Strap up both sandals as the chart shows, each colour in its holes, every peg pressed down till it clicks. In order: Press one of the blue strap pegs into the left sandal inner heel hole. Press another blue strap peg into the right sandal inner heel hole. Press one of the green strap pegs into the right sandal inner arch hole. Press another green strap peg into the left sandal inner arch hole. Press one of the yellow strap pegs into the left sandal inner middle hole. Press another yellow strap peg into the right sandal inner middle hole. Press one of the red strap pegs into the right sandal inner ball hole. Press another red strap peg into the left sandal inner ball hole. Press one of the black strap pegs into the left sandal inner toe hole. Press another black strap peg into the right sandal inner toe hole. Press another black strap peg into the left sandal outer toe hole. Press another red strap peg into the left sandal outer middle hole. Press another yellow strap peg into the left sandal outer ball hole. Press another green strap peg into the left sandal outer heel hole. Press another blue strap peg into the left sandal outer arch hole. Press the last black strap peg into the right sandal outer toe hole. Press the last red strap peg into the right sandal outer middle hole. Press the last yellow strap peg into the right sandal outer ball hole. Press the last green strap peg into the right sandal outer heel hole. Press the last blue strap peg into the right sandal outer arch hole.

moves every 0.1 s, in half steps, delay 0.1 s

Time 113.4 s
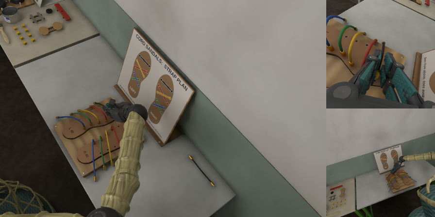C555 R457780436442564550565500576010e474712292

hold
hold
hold
hold
R497500501
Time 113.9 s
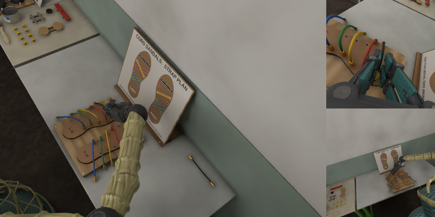C555 R457780436442564550565500576010e474712293

hold
R499500502
hold
hold
R503502499507500509500
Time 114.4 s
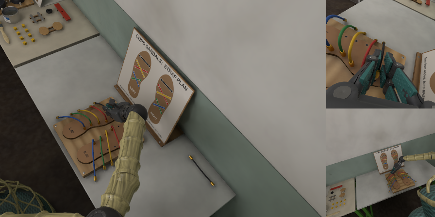C555 R457780436442564550565500576010e474712293

R505506496513500514500
R505510496509500512500
R503510499504500505500
R498506503
R497506501
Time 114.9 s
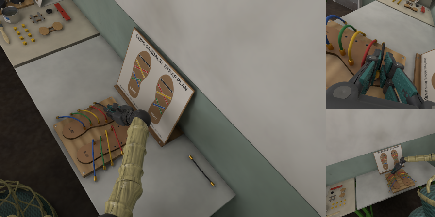C555 R458782436437556554565500576010e476719290

R501506498
R504504498
R506502494
R509502493
R512502491
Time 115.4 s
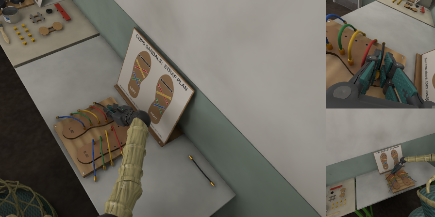C555 R458782436437556554565500576010e476720290

R513502489
R513502489
R513504489
R512504491
R509504493
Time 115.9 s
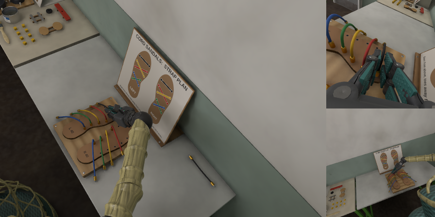C555 R460782434437555554565500576011e476720288

hold
hold
hold
R501506498
R500508500500500500500
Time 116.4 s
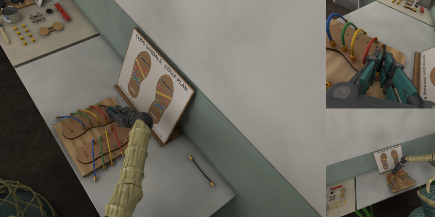C555 R460782434437556554565500576011e476720288

R500512500
R500514500
R500518500
R500522500
R500524500
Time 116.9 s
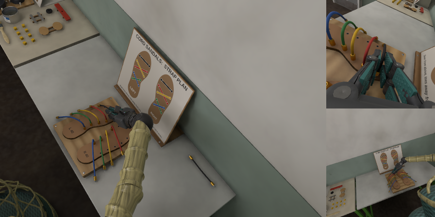C555 R460784434437555555565499576011e476722288

hold
R499514502
R499510502
hold
hold
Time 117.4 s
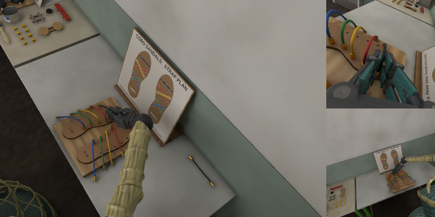C555 R460784434437555554565500576011e476722288

hold
hold
hold
hold
hold
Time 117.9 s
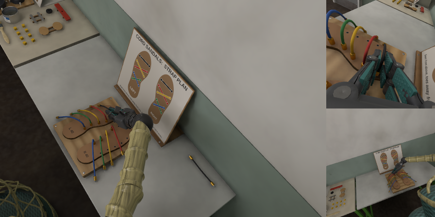C555 R460784434437555554565500576011e476721288

hold
hold
hold
R502500501500500500500
hold
hold
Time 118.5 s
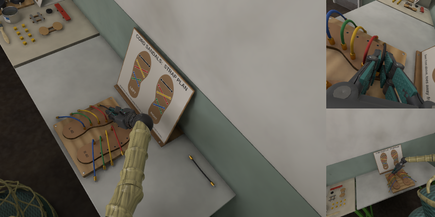C555 R461784434436555554565500576011e476722288

hold
R500500500500500500500
hold
hold
hold
R499500502500500500514
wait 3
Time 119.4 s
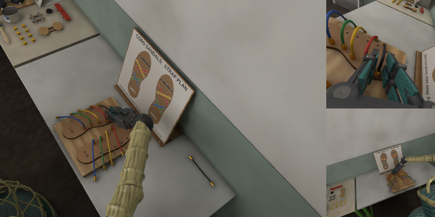C555 R461784434436554554565500576025e476722288

R498498499
R504496493498500499500
R512492488
R524476479498502499500
R533458471499504497500
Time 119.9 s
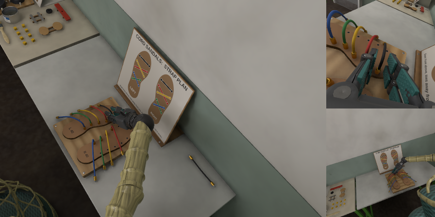C555 R462782432437555554565500576025e475720286

R541446466496512495500
R544442465491524492500
R541442473486538487500e472438444
R538446478481552484500e468436444
R533460482478556487500e463420464
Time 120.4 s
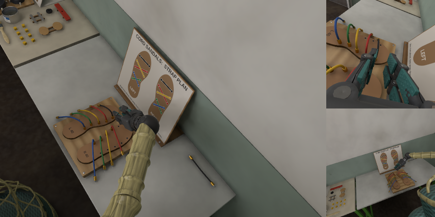C555 R474768423455564562581500559025e469706272

R529472487478554490500
R529482489476554490500
R537490485474556494500
R543496479471560494500
R547506474469564498500
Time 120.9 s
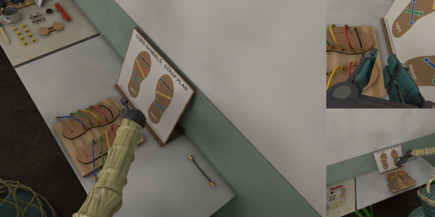C555 R483763419493580560600501510025e454674277

R549508471468568502500
R551510468468568507500
R552510463469568510500e429422614
R548514458472570512500e440446606
R543516454476570514500e453466596
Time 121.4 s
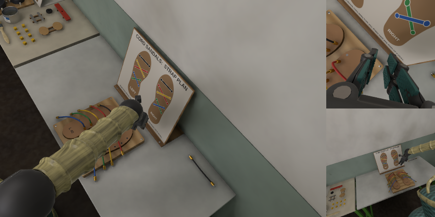C555 R497765409517593531586502449025e435650303

R544518452480570514500e467480585
R547520451486572513500e479490576
R544524449490574513500
R543524446493574512500
R546524448494572510500
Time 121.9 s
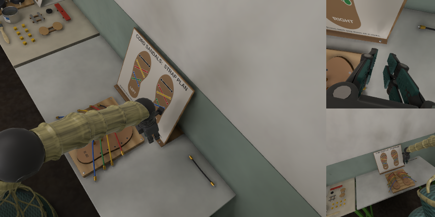C555 R510770395516598507534501406025e430648321

R552524454497572510500
R562524462498572511500
R569524466501572510500e536544533
R573524471504572509500
R569526469504570509500
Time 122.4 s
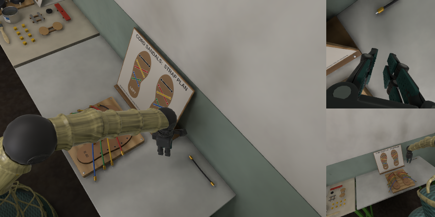C555 R526776384507600498466500406025e437658331

R548528458505566507500
R537532457504556505500
R571530490503542502500
R613532533502530501500
R604534545500520500500
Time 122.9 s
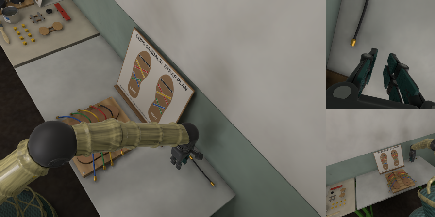C555 R544784377500600500423500436025e449675337

R564524526500510500500
R525504508501504498500
hold
R500502504
hold
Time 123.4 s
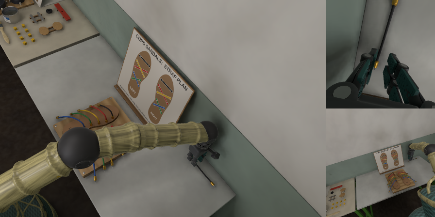C555 R557788382499600500418499442025e455685341

hold
R503508499499500497500
R508524502e509514496
R508534502501498498500e514520496
R505534499e509516501
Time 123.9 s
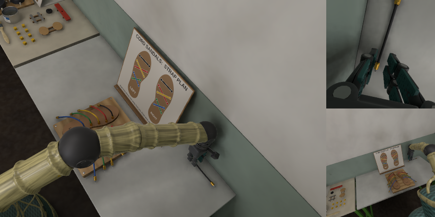C555 R558792383500600500419500442025e456687341

R500526500e505512503
R499514502500500500475e503508502
Re502504501
hold
R499500502
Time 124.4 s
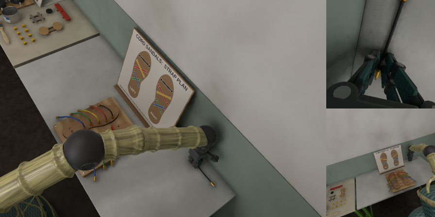C555 R559797382500600500419500441011e457689341

hold
Re506500482
R498500499e516502461
Re520506449
R501500498e521510448
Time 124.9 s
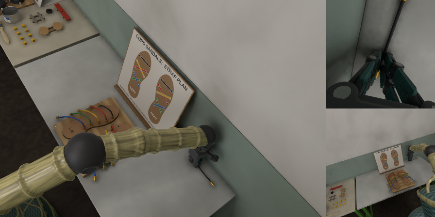C555 R558797383501600500419500441010e460690334

R501500498500502500500e520512449
Re520516449
Re520520449
Re518520453
R500500500e517522455
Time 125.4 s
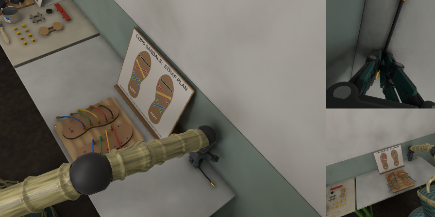C555 R558797383501600500419500442010e465694321

Re520528454
R499500497e518530453
Re519532456
R492492493e511516458
R479482485500502500500e497484461
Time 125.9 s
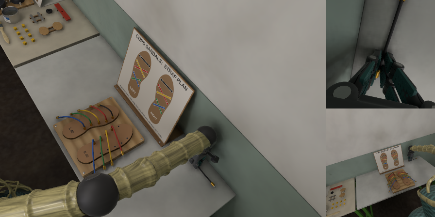C555 R558797382500600500419500441010e470701309

R468458479498502499500e485458463
R462430478497504498500e475442464
R458406477495504497500e466428464
R449390477493506496500e457416466
R432390478488508493500e446408473
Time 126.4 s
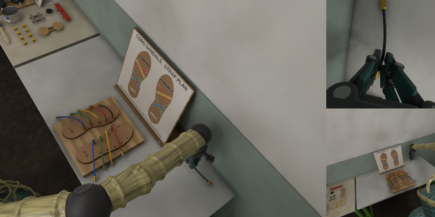C555 R549780376503600498417502444010e462684299

R411404485482508492500e436402486
R400426504475508488500e432404518
R399448529470510485500e431414562
R400470548465510484500e431426598
R398480559463510483500e430438619
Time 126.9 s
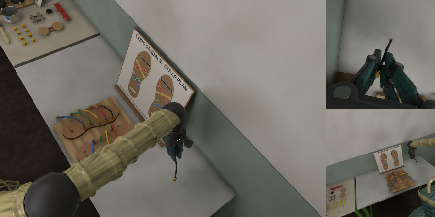C555 R525760377515596478413502450010e444660307

R396486559462510482500e428450627
R393490556462510482500e423462631
R395494557463508483500e424474634
R400498560462508485500e426490635
R408506562464508486500e436508629
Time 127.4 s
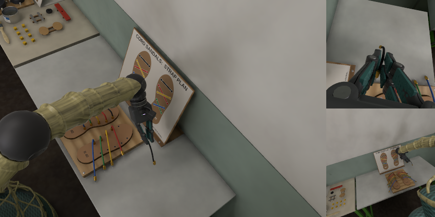C555 R497757392527580445410501457010e424650341

R420520562470508487500e447522618
R432534557479506492500e463528599
R442548552488504497500e485534573
R451558548494502499500e507540551
R462564545e510542546
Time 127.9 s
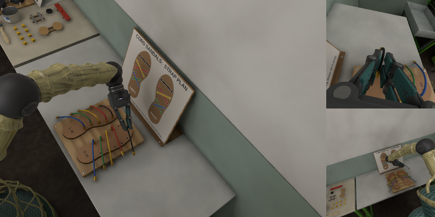C555 R478765407529564429407500462010e417658365

R472558539e505536542
R478548534e503530534
R484534523e503522523
R492522514
R499510506
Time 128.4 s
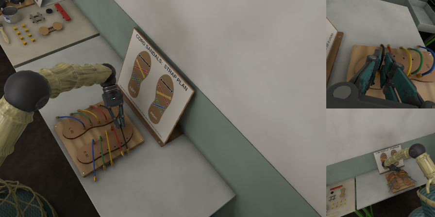C555 R472778416529564429407500462010e418666373

R499504502
hold
hold
hold
hold
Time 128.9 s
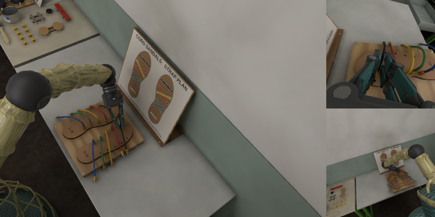C555 R472779417529564429407500462010e418666373

hold
hold
hold
hold
hold
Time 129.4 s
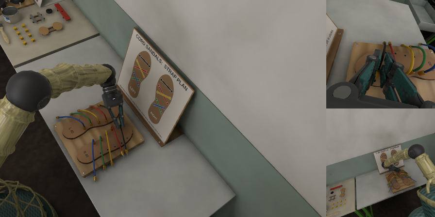C555 R472779417529564429407500462010e418666373

hold
R495504504490500497500
R493508508483500493500
R495512509487500495500
R499510502
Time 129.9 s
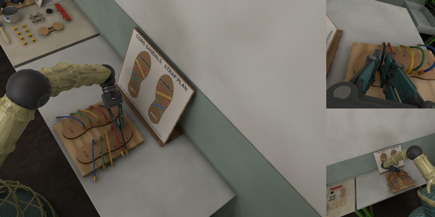C555 R471781418531558424407500462010e415670379

R502506497
R501506498
R498504503
R497504505
R496504507
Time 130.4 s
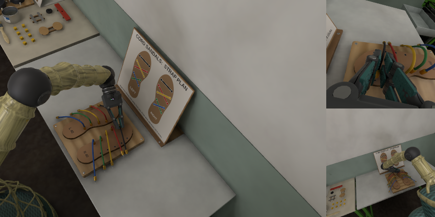C555 R471782418531556423407500462010e415671380

R496502511
R494502515
R493502517e503504502
R493502517e504504500
R494502515
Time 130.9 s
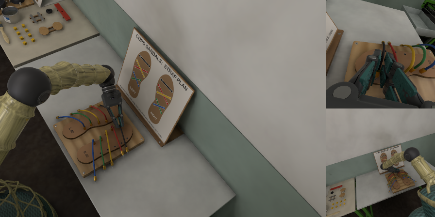C555 R471781419531556423407500463011e415672381

R493502512
hold
hold
R497502505502500501500
hold
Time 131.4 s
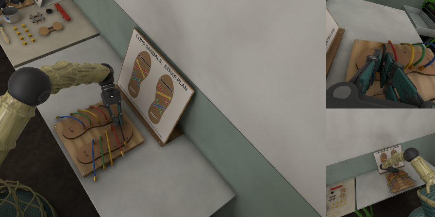C555 R470781421531556423407500462011e415672382

hold
hold
R499506502
R500508500500500500500
R500510500
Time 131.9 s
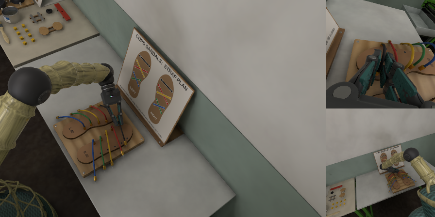C555 R470782421531556423407500462011e415672382

R500514500
R500518500
R500522500
R500518500
R500516500
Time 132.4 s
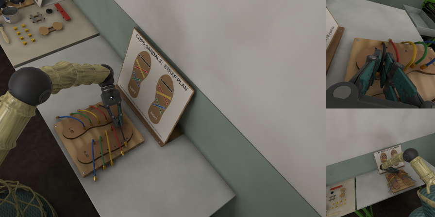C555 R470783421531556423407500462011e415673383

R500514500
R500510500
hold
hold
R502500501
hold
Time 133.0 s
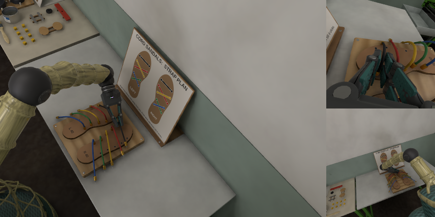C555 R470783421531556423407500462011e415673383

hold
hold
R500500500500500500500
hold
hold
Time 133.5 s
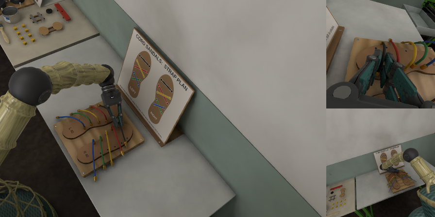C555 R470783421531556423407500462011e415672382

hold
hold
R500500500498500499514
hold
hold
R500500500500500500500
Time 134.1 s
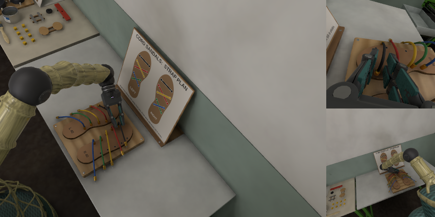C555 R470783421531556423407500462025e415673383

R497498505
R493492512
R487480527
R480460542e481496509
R470444555504498500500e477486503
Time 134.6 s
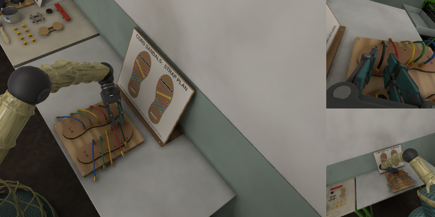C555 R468780425531556423407499462025e412672384

R461436558511496504500e474472494
R450440559520492509500e475460479
R438452559530486515500e486450461
R432480557537482519500e501454452
R432508557541478522500e515468451
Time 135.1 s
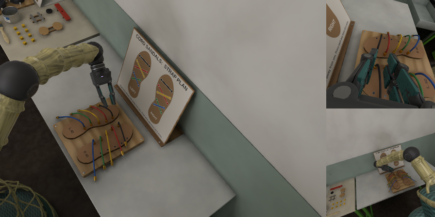C555 R455766441532572438411500454025e407662378

R440532551538480522503e527484458
R454544535530486520500e534498469
R473544519520490514500
R491534504511496509500
R499522497
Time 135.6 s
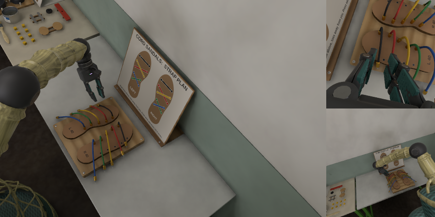C555 R443774451526589463418500442028e413661371

hold
hold
hold
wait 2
R501500498
hold
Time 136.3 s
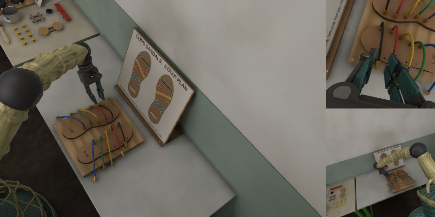C555 R443776451525590464418500443028e414661371

hold
R500500500
hold
R501504498500498500500
R504518493498498499500
R509534489497498498500
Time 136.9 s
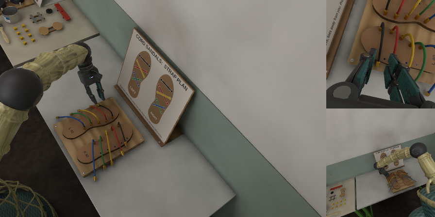C555 R444778450526590464419500442028e414661371

R512540488e510516511
R510538487e513514505
R507528488e510510503
R504516493498500499472e505506503
hold
